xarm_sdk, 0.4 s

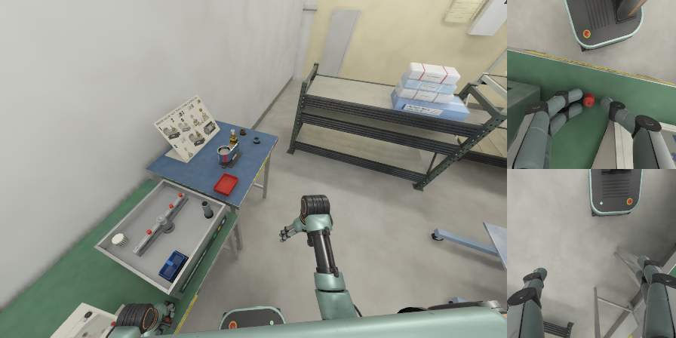R 395 -214 954, 0 0 -100, 0 100 0, 126, tips 0 -75 146, 12 74 147, -12 74 147. L 173 328 780, 0 1 -100, -95 31 0, 26, tips 0 22 145, 12 -21 147, -12 -21 146. Base. Camera 130 -5 1661, 68 -5 -74, -7 -100 0
right.set_servo_cartesian([395.3, -213.7, 953.9, -180.0, -0.1, 180.0])
right.set_gripper_position(850)
right.move_thumb(0.0, -74.9, 145.6)
right.move_index(11.5, 73.6, 146.7)
right.move_middle(-11.5, 73.6, 146.7)
left.set_servo_cartesian([172.9, 328.2, 779.5, 179.8, 0.3, -108.3])
left.set_gripper_position(176)
left.move_thumb(0.0, 22.1, 145.5)
left.move_index(11.5, -21.2, 146.5)
left.move_middle(-11.5, -21.1, 146.3)
base.move(0.0, 0.0, 0.0)

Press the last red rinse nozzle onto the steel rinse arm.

right.set_servo_cartesian([395.4, -213.7, 953.9, -180.0, -0.1, 180.0])
left.set_servo_cartesian([172.7, 328.2, 779.8, 179.8, 0.3, -108.3])
left.set_gripper_position(72)
left.move_thumb(0.0, 13.1, 145.4)
left.move_index(11.5, -12.9, 146.4)
left.move_middle(-11.5, -13.9, 146.2)
base.move(0.0, 0.2, 0.0)
